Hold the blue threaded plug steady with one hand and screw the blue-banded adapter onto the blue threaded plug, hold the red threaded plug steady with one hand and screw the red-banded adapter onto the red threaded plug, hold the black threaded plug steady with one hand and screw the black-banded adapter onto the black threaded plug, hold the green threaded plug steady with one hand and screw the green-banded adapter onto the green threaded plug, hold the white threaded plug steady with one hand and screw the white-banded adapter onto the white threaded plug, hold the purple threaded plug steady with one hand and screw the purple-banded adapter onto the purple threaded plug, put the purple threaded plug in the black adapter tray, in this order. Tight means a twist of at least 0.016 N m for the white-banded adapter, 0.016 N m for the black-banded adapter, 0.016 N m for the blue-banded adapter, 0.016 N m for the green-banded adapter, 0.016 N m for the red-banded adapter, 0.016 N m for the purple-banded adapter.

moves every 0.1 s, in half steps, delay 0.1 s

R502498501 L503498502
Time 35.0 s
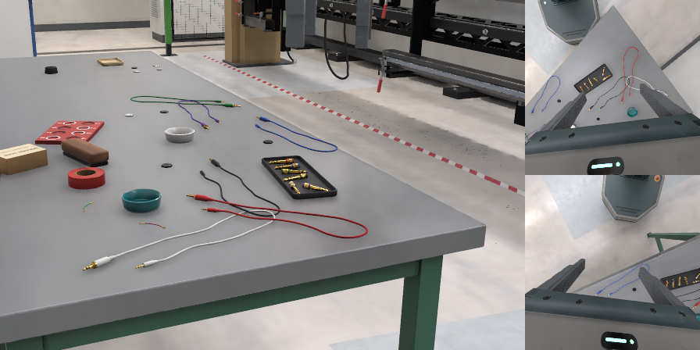C518 R552549620500600500481500402128e586476698 L514533512500600500481500402128e561491446

R501500503500506500500 L502500504
R496502502500516500500 L501504506500498500500e497494505
R487510506500536500500 L501512513500496500500e494490508
R476516511500560500493 L498522521500494500493e493490510
R467522514500584500500 L498534528500492500500
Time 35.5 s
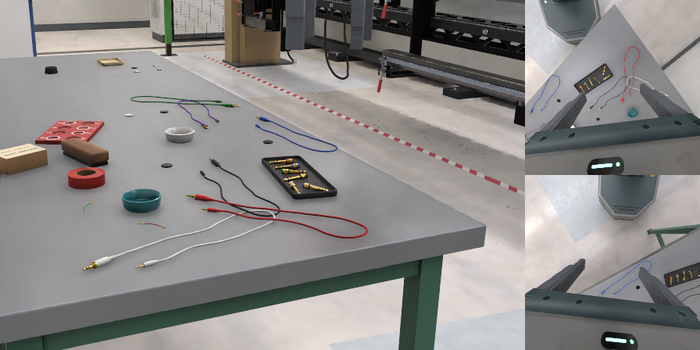C518 R550550621500600500464500407126e586476697 L513535513501600500483500401121e561490446

R457528517500602500478 L497542534500488500483
R452530518499612502500 L496546538499486502500
R451532520501616503484e491508492 L497548541499486502482
R451530520501618503500e489504488 L497548541500488500500
R451530520502618501483e487502484 L498546539502488501483
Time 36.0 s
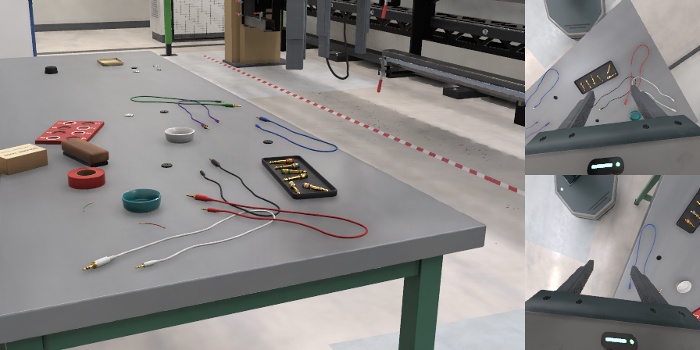C518 R541556624500600500412500452088e584478696 L512544520500600499491499400086e558492450

R450530517500620500500 L498548539502488501500
R450532517500620500483 L498548539502488501482
R450532517499620502500 L496548538500488500500
R451532520501618503483 L495548540500486500483
R451530520501618503500e483512482 L497546541500486500500
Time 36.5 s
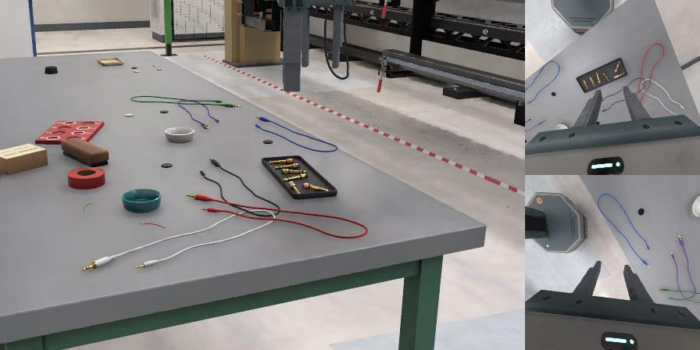C518 R530563627501600500407501537040e582479693 L511554528501600500500500400037e554497455

R451530520502618501484e483510479 L496548538499486502483
R450530517501620503500e481508475 L496546538501488503500
R450532517502620501500 L496548538502488501500
R450532517501620503500 L496548538502488501500
R449532519502618501500 L497548541500486500500
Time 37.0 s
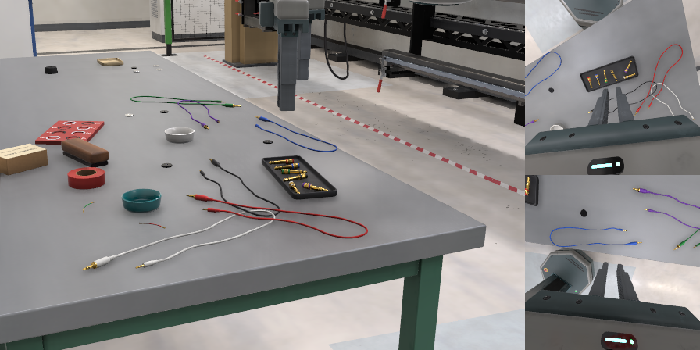C518 R518570631501600500476500597021e577482688 L509566537500600500510500401017e550503462

R451530520501618503500 L496548538500486500500
R450530517499618502497 L497546541500486500497
R455528518499614502500 L497544537502488501500
R458526516500604500500e479518470 L498542535499490502500
R467522514502584501500e481512471 L497532527499492502500
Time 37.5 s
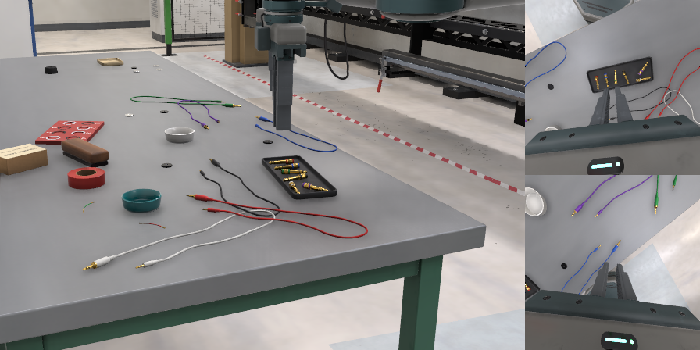C518 R508577634501600499550500586018e574485684 L508575544500600500519500402014e547507468

R475514510502560501500 L498522521500494500500
R487508506502536501500 L501512510502496501500
hold
hold
L502498501
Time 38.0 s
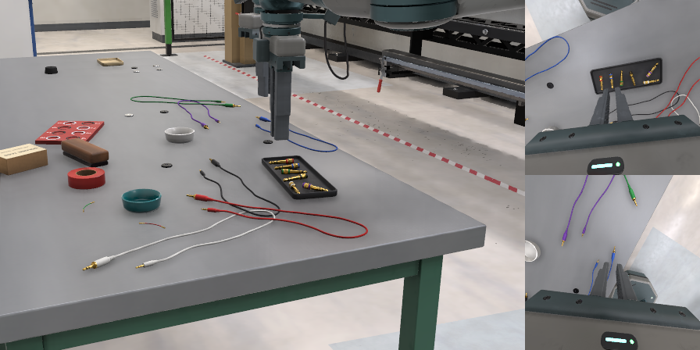C518 R504580636501600500577499563018e572487680 L508579547500600500523500403014e546510471

hold
R502498501
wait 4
L504496501
R504496501
L504494501
hold
hold
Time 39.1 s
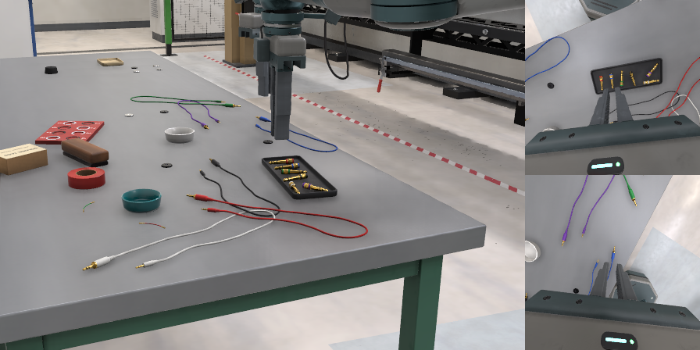C518 R504579636500600500577500564018e572486681 L508579547500600500523500403014e546510471

hold
L502500501
R503502502 L504504501
R502510504 L506510502
R499524504 L509522501
R496536507499502502500 L511534502500502500500e498512506
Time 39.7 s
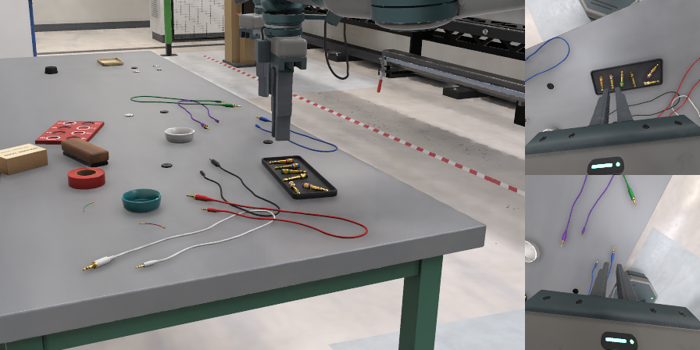C518 R504581636500600500577499564018e572487681 L508581548500600500523500403014e546510471

R496548507 L511546502
R496554507 L509552501500504500500
R498554506 L508552503
R499550504500502500500 L506548502
R501538503 L504536501
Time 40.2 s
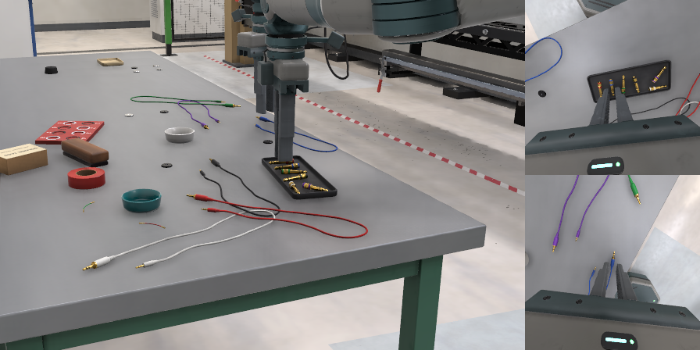C518 R502592638500600500578500563018e571494680 L510591548500600500521500402014e546515471

R502524501 L503526499
R503512499
hold
hold
hold
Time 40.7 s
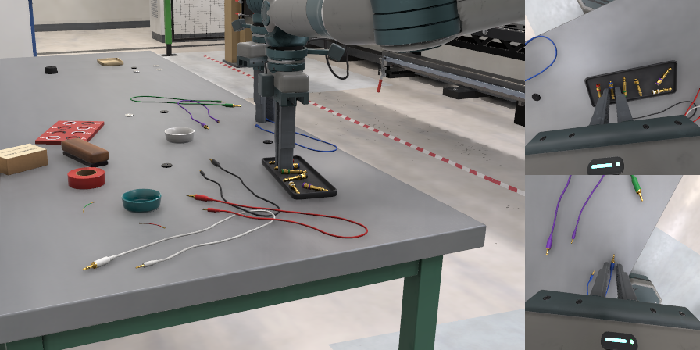C518 R502595638500600500578500562018e571497680 L510594548500600500521500402014e546516471

hold
hold
hold
R503498499 L502500501
R503496499500500500482 L502498501500500500486
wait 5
R502494501 L503490499
R502488501 L503480502
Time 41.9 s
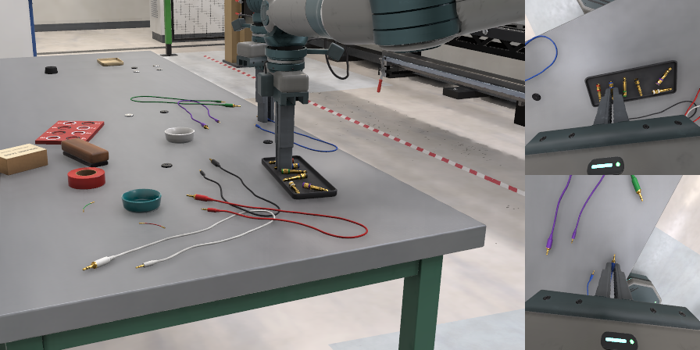C518 R502595638500600500578500562008e571496680 L510594548500600500521500402005e546516471

R503480499499498502500 L500458507499500502500
R504470498497494501500 L498440518499500504500
R503464495490482501500 L491426535499498512500
R503458492481466500500 L487422552498494521500
R503458485472444503500 L480424566498488532500
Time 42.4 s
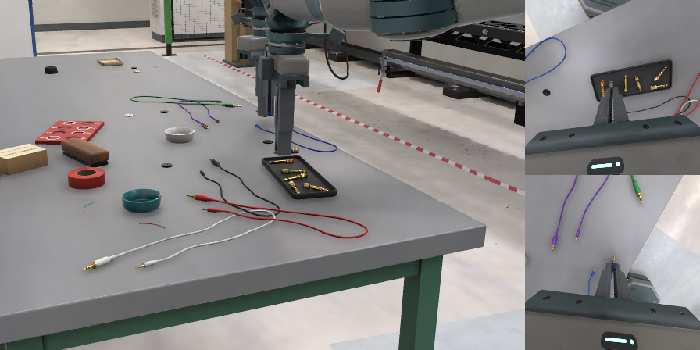C518 R502590637500600497575502567008e572494682 L509584551496600500521501402005e544511474

R504458479463428505500 L478428577498484542500
R505462474457416510500 L475434582500482550500
R505464470453410517500 L475438584502482554500
R505466467451410523500 L474442586505484558500
R505468463450412529500 L474444586505484558500
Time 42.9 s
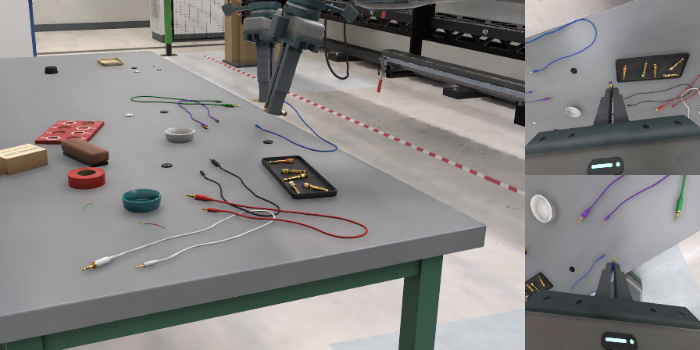C518 R503582632504595471529527592008e576501690 L503570567465594497531508405005e540504487

R505470463448414535500 L474444586507484558500
R507472461446416541500 L474446586507484558500
R507474461447420547500 L475448589510486557500
R506474458447424551500 L478450591510488557500e493486615
R505474456446428556500 L483456594511488553500e499466621
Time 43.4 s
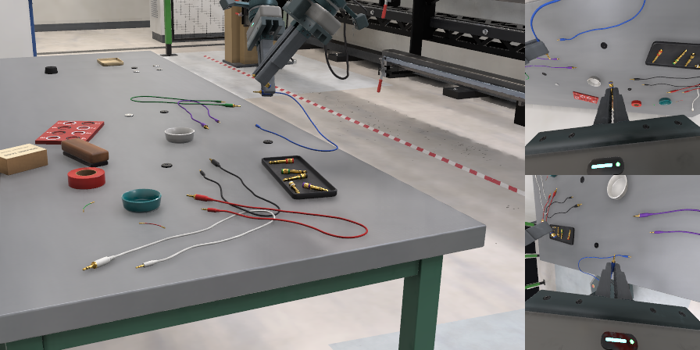C518 R504577625507582443469556577008e579512693 L497560584434575494535524410005e537503503

R505476456446434560500 L488464595510490547500e506446629
R506478458449442560500e503564481 L499486588507494536500e510448626
R506480466455452557500 L508504575505496525500e517454612
R506482473466466544500 L515514550e515470582
R504490479476478532500 L516516527e512480554
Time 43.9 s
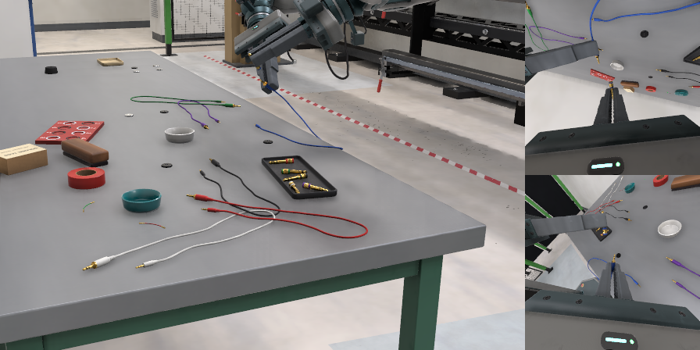C518 R504572617511559420420553528008e580525691 L495555603414550493531540414005e538493529

R504494486486488517500 L511512509
hold
hold
hold
hold
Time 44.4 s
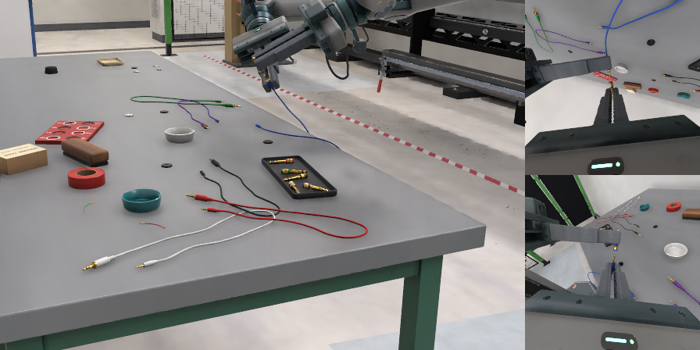C518 R505571615511551415411543514008e581530690 L496558607413549493530541414005e539491536

hold
hold
hold
hold
R501498496 L502498494
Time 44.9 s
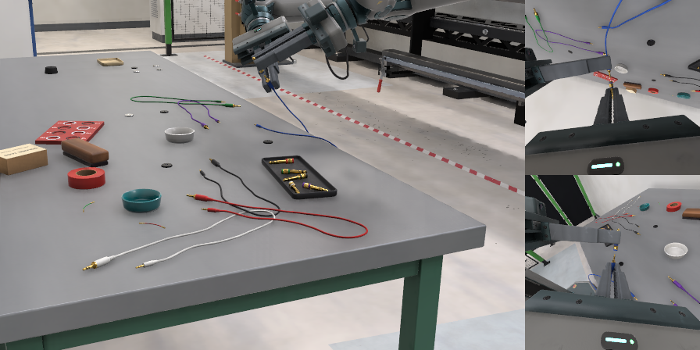C518 R505571615511551415411543514008e581530690 L496558607413549493530541414005e539491535

hold
R502498494
hold
hold
hold
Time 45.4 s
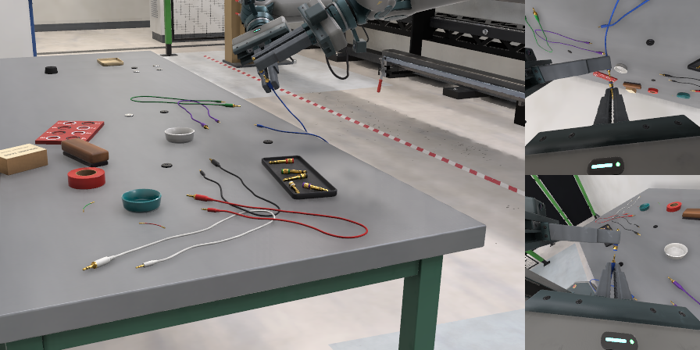C518 R505571614511551415411543514008e581530689 L496558606413549493530541414005e539491535

hold
hold
hold
hold
hold
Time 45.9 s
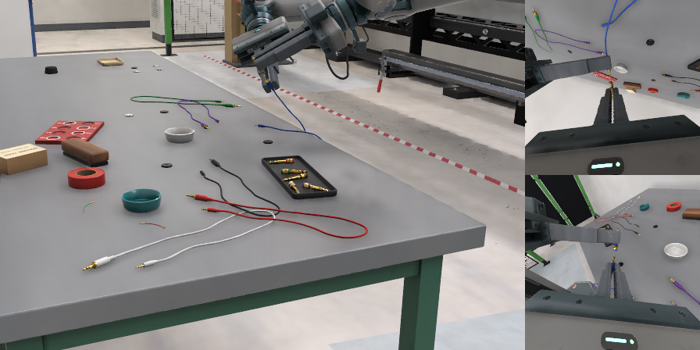C518 R505571614511551415411543514008e581530690 L496558607413549493530541414005e539491535

hold
hold
hold
hold
hold
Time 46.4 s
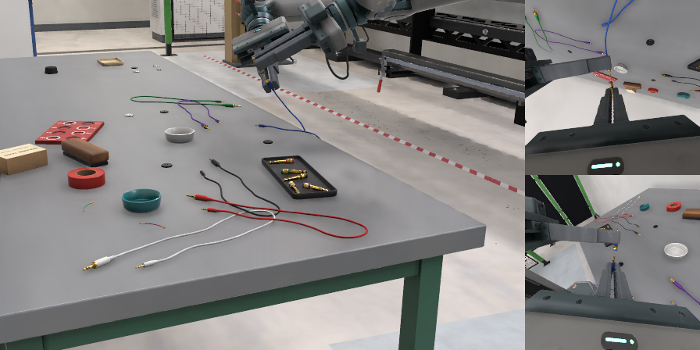C518 R505571614511551415411543514008e581530690 L496558607413549493530541414005e539491535

hold
L503502499501502498500
L504508501502502497500
L507510504503502495500
L508512506502502497500
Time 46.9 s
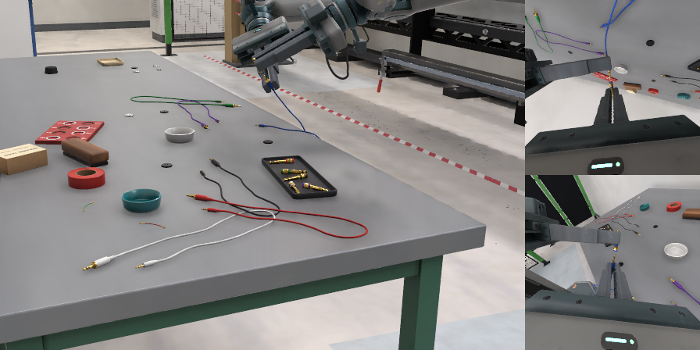C518 R505571614511551415411543514008e581530690 L496558607413550493530541414005e539491535

L509512508
L512512508
L512512508
L510510507
L507508504
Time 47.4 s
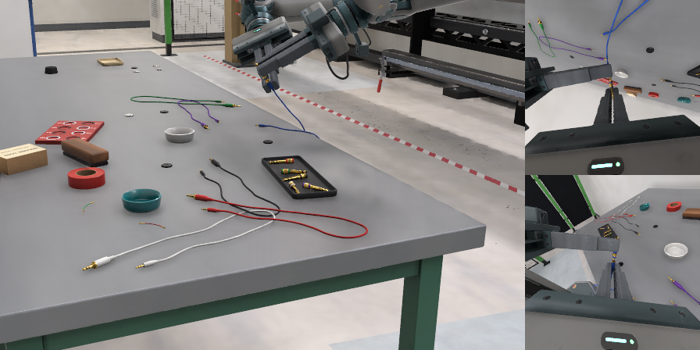C518 R505571614511551415411543514008e581530690 L498561609414551495530541414005e539493537

L506506502
L504502501
hold
hold
hold
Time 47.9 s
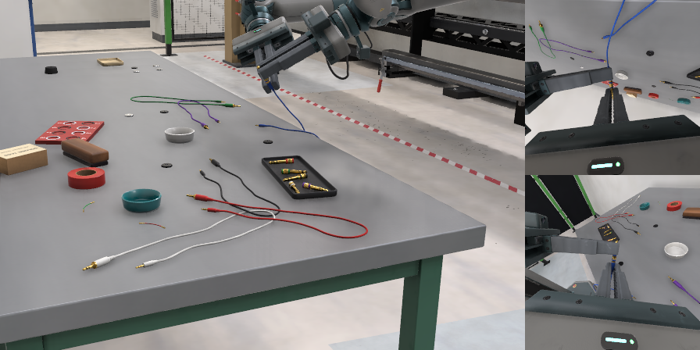C518 R505571615512551415411543514008e581530690 L499562610414551494530541414005e539494537

hold
hold
hold
L503500499500500500517
hold
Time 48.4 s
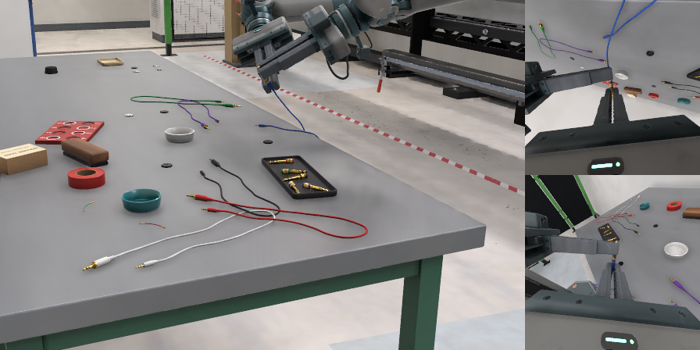C518 R505571615512551415411543514008e581530690 L499562610414551494530541414005e539494538

hold
hold
L502498497502502494500
L502498497507508483500
L502500497513518463500
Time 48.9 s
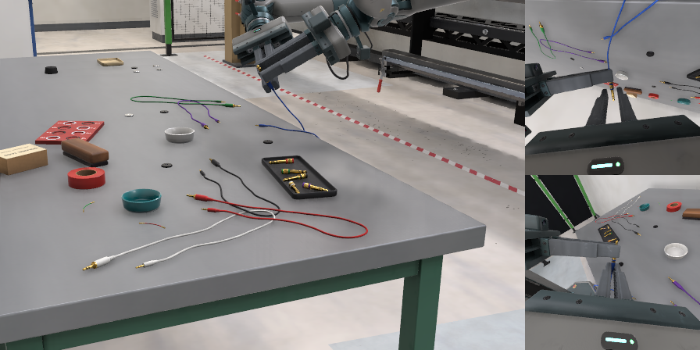C518 R505571614511551415411543514008e581530690 L499563610414551494530541414022e539494538

L504502498520528441500
L506506499525536423500
L506504502529540413500
L507502504530534407500e495542389
L507500507530526404500e496572437
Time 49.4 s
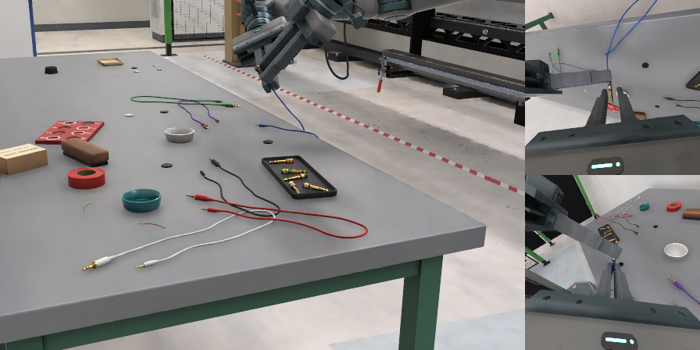C518 R505571614511551415411543514008e581530690 L500565610443581516531539413022e537491516

L507502507526510400500
L506502506520496401500
R503498499 L508502506515480402500
L510502507509460403500
L511500505504442404500
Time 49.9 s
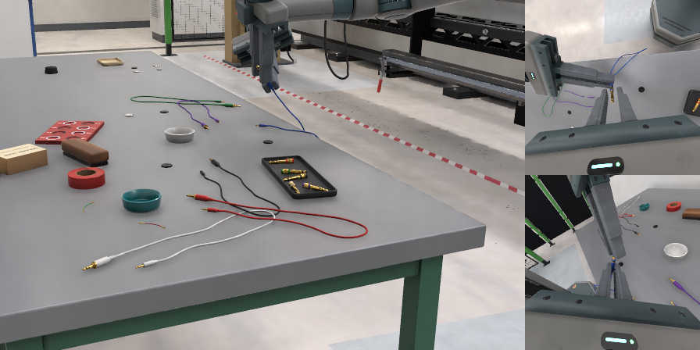C518 R505571614511551415411543514008e581529689 L500565611514592536554523419022e537506516

L509500504496424408500
L508500503485414414500
L507502500473406422500
L506500499461402429500
L504500498450400434500
